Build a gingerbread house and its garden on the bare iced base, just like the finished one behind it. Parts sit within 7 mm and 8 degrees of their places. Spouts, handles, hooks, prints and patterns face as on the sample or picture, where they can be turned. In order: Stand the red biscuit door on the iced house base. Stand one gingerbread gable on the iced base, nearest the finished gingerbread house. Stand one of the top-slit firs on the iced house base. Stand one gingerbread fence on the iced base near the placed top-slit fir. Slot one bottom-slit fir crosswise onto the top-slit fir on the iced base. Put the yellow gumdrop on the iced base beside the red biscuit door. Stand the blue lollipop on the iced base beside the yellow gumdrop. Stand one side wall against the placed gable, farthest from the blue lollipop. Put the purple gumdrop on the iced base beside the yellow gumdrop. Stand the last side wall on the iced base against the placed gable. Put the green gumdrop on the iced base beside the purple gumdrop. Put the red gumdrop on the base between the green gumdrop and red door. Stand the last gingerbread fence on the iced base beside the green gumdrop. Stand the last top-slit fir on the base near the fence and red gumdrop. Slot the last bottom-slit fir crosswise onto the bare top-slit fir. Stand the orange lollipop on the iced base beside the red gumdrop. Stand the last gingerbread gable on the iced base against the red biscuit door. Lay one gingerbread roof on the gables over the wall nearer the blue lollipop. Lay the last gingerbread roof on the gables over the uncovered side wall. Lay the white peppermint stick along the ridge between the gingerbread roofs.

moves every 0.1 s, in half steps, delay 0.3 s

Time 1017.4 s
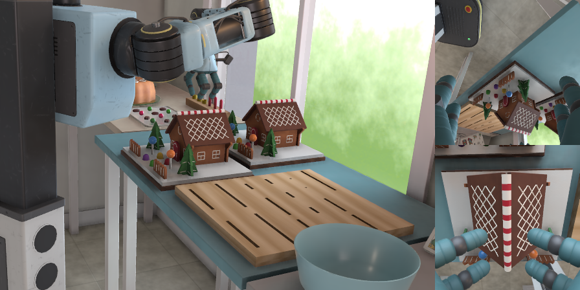C517 R493584638501600501545500411036t519474611i519526611m481526611r481474611e520524566 L401580658542590486534500594112t519566631i519434631m481434631r481566631e317541621

R489480403
R490492422
R493498452
R496500478
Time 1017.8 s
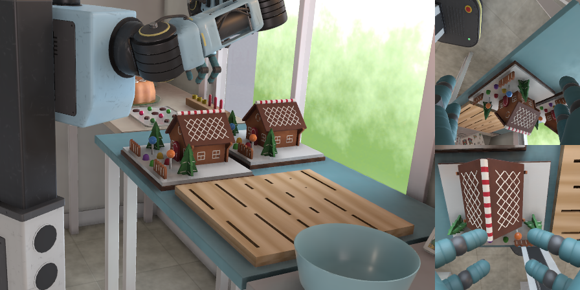C517 R492573625501600501545501411036t519474611i519526611m481526611r481474611e525516557 L401580658542590486534500594112t519566631i519434631m481434631r481566631e317541621

hold
hold
hold
hold
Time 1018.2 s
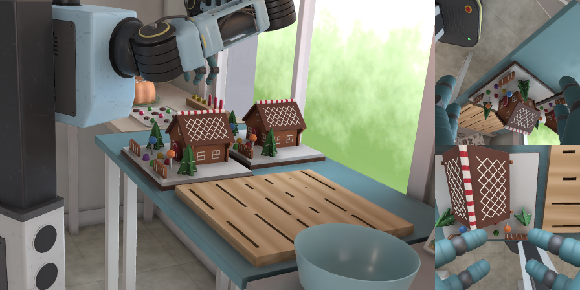C517 R491572617501600501545500411036t519474611i519526611m481526611r481474611e529515551 L401580658542590486533499594112t519566631i519434631m481434631r481566631e317541621

hold
hold
hold
hold
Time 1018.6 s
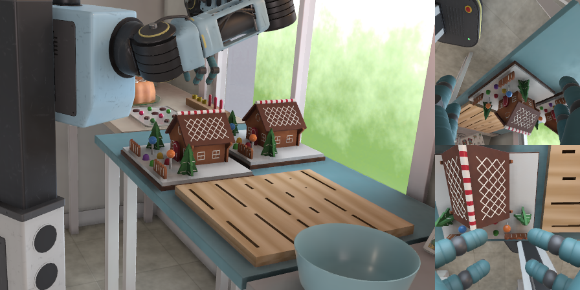C517 R491573617501600500545500411036t519474611i519526611m481526611r481474611e529515551 L401580658542590486533499594112t519566631i519434631m481434631r481566631e317541621

hold
hold
hold
hold
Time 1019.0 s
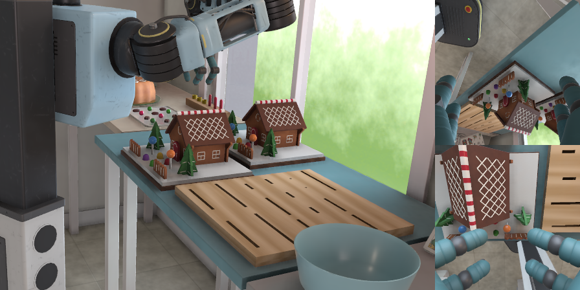C517 R491573617501600500545500411036t519474611i519526611m481526611r481474611e529515551 L401580658542590486533499594112t519566631i519434631m481434631r481566631e317541621

done
